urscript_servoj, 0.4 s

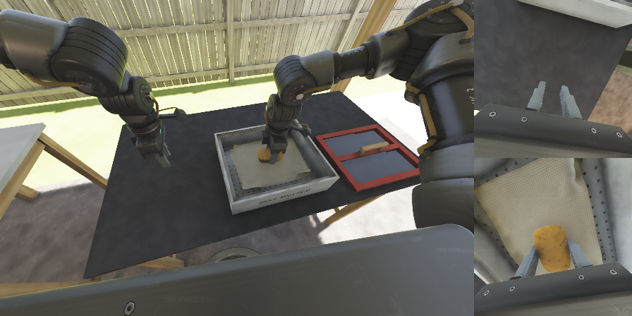R joints 109 26 -114 116 -69 8 93, 469 -186 86, 0 0 -100, -100 8 0, 54. L joints 121 24 -113 123 -67 19 -77, 440 165 167, 0 0 -100, -99 -10 0, 30. Torso joints 686. Base. Head -8 53. Camera 124 -10 553, 59 -8 -80, -14 -99 0
servoj([1.8964, 0.4512, -1.9966, 2.0276, -1.1956, 0.1438, 1.6155]) # right
rq_move(129) # right
servoj([2.1119, 0.4180, -1.9660, 2.1413, -1.1678, 0.3293, -1.3468]) # left
rq_move(185) # left
set_torso([0.686])
set_base([0.000, 0.000, 0.0000])
set_head([-0.1393, 0.9263])

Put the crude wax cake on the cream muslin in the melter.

servoj([1.8305, 0.4433, -2.0171, 1.9977, -1.1738, 0.0807, 1.5851]) # right
rq_move(78) # right
servoj([2.1113, 0.4182, -1.9664, 2.1404, -1.1677, 0.3294, -1.3480]) # left
set_base([0.000, 0.000, 0.0001])
